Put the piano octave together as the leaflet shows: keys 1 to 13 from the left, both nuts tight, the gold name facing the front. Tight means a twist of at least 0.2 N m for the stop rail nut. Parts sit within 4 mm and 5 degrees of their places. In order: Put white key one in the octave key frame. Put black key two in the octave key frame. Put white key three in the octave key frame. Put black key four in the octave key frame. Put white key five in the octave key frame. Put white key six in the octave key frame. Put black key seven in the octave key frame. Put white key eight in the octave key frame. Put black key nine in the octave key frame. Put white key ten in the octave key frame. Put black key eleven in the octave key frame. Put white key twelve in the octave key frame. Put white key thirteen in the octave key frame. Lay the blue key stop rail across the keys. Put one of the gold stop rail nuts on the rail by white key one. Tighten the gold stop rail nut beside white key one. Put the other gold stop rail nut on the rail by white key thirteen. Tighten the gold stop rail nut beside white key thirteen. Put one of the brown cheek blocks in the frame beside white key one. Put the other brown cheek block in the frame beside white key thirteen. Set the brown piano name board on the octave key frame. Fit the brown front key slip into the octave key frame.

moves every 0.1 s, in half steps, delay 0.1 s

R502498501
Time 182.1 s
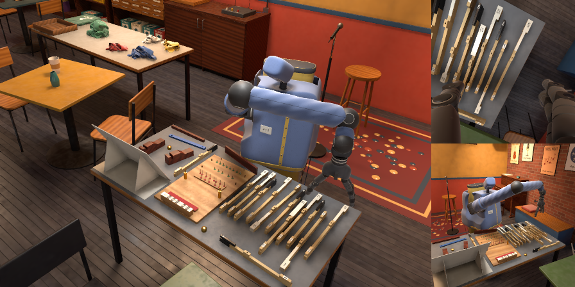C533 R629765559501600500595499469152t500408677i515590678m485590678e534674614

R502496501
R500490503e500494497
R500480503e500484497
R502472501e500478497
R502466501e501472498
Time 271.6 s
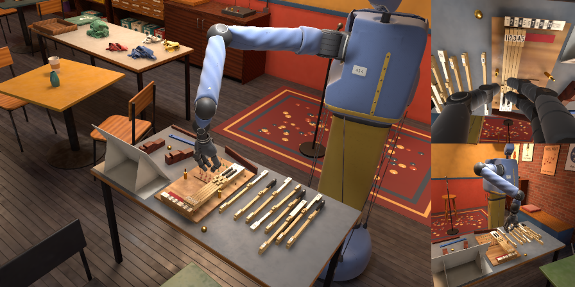C533 R502771612514597518422500563015t500480677i515518678m485518678e512638692

R605552477491500508500t500498500e499526492
R605552477489500506500e502526486
R608552477489500506500
R605554480489502506500
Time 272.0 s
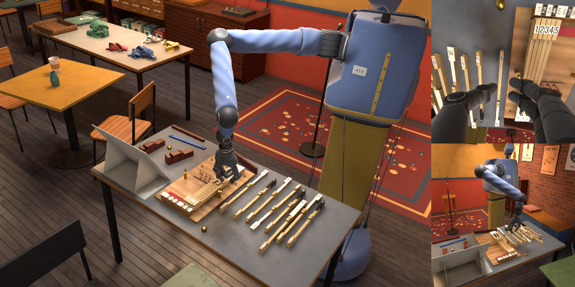C533 R521781606509599513422499563021t500477677i515521678m485521678e512643691

R603552478489502506500
R605554477489500506500
R602552477490500505500e511532454
R595548479490500505500
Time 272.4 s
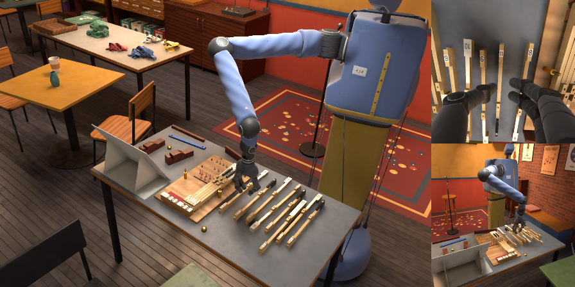C533 R546795600503600505422499563022t500477677i515521678m485521678e513651684

R578538483493500505500
R555526492495500503500
R531514495
R514504499
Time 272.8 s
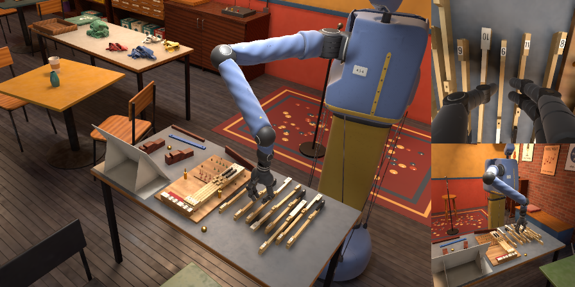C533 R561803597499600501423499563022t500477677i515521678m485521678e516656674

hold
hold
hold
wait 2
R502498501
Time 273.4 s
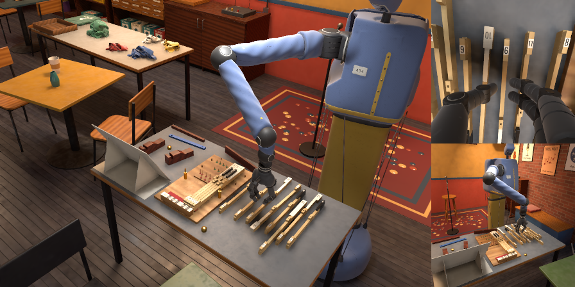C533 R562804596500600500422500563022t500477677i515521678m485521678e516657673

hold
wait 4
R503504503
R503514503
R502526504499502502500
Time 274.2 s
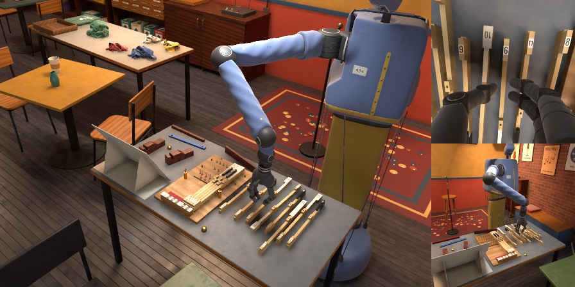C533 R562805597500600500422500563022t500477677i515521678m485521678e516658673

R502538504
R503542503
R502538501
R502530501
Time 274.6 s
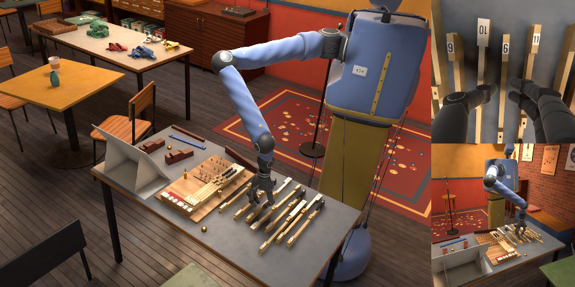C533 R561814597499600500423499564022t500477677i515521678m485521678e517663672

R503518500
R504508501
hold
hold
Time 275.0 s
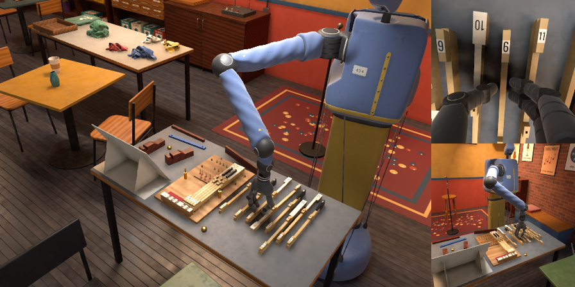C533 R561818597499600500423499564022t500477677i515521678m485521678e518666671

Rt500504500i500496500m500496500
Rt500505500i500495500m500495500
Rt500505500i500495500
Rt500505500i500495500m500495500
Rt500505500i500495500m500495500
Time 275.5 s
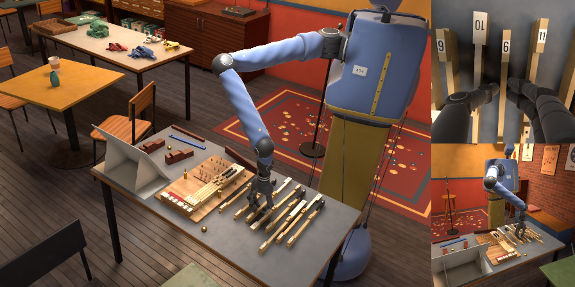C533 R561818597499600500423500564013t500482677i515517678m485517678e518666671

Rt500501500i500499500m500495500
Rt500508496i500494497m500494497
Rt500517492i500487494m500488494
Rt500524488i500482492m500483492
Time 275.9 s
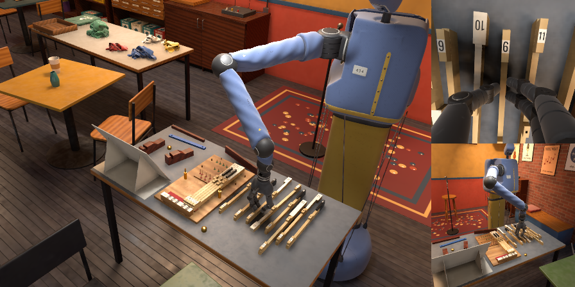C533 R561818597499600500423500564008t500484676i515514678m485515678e518666671

hold
hold
R502480501e499490502
R502462501e496476505
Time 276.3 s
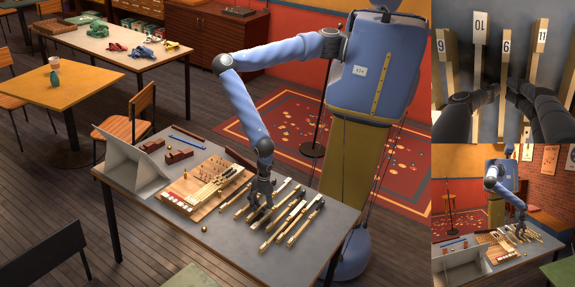C533 R561818597499600500423500564006t500485676i515514677m485514678e518666671

R503440500
R503426500
R502434501
R502456501
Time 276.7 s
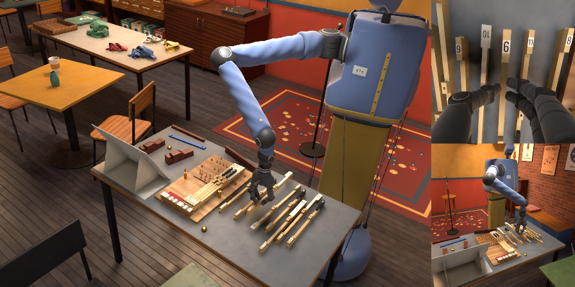C533 R561805597499600499423500564006t500485676i515514677m485514678e516659674

R503478500
hold
hold
hold
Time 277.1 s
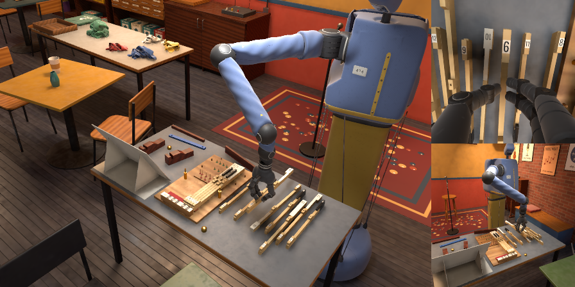C533 R561801597499600499423500564006t500485676i515514677m485514678e516656675

R503496503
hold
R503496503
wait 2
R490494505
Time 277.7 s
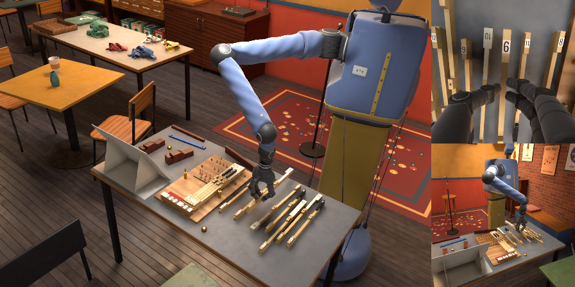C533 R562801597499600500423500564006t500485676i515514677m485514678e516656675

R472492510
R446486519e486486538
R423482528
R406476529499500502500e478498574
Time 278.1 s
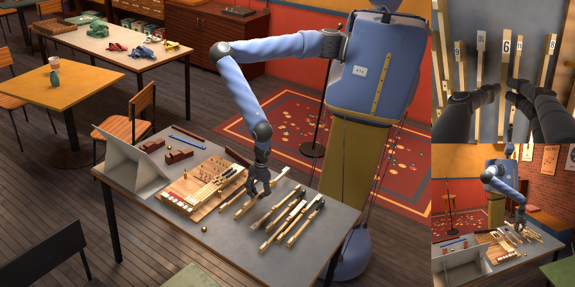C533 R555800600499600500423499564006t500485676i515514677m485514678e514654680

R396476534e479516585
R392476536500500503500
R389478536
R393474532500500503500
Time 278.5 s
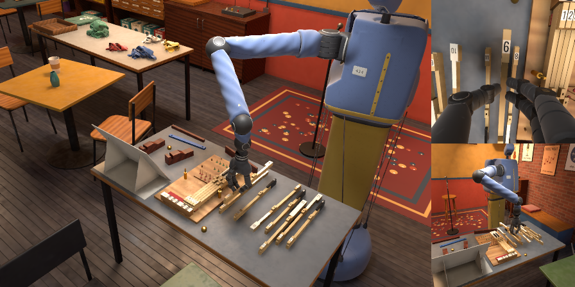C533 R532795607498600499423499564006t500485676i515514677m485514678e510654698

R396476534499500504500e494490553
R393474535e495488549
R392476536500502503500e496490541
R396480534500502503500
